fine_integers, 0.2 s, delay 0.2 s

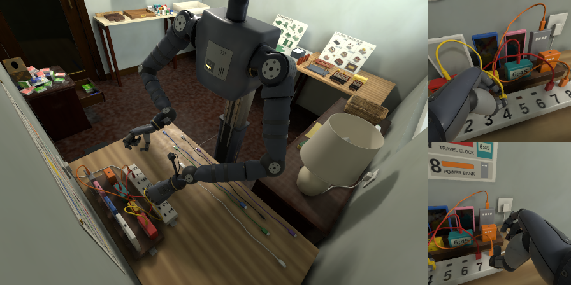R 469 -104 143, 58 31 -75, 75 -56 36, 18, tips 17 24 106, 17 70 108, 6 43 74, -10 40 66, -21 40 60. L 519 59 54, 13 -54 -83, -99 -2 -15, 0, tips 17 -38 124, 16 -55 126, 7 -45 63, -10 -43 56, -22 -42 51. Base. Camera 708 497 856, -56 -42 -72, -69 71 12
46944,-10396,14310,25165,14669,10965,1815,1743,2351,10629,1682,6989,10799,639,4345,7437,-1004,4025,6588,-2125,3951,5956,51949,5856,5389,19227,-19652,7257,0,1679,-3807,12436,1602,-5530,12614,671,-4480,6263,-1017,-4275,5599,-2194,-4194,5101,0,0,0

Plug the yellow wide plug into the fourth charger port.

45221,-9274,13658,25088,15774,9677,1327,1743,2701,10629,1726,6541,10735,639,4397,7426,-1009,4018,6574,-2090,3954,5930,51912,5883,5107,19317,-19638,7016,58,1510,-3298,12334,1598,-5993,12410,671,-4380,6963,-1015,-4108,6223,-2098,-4030,5562,-4,0,-2
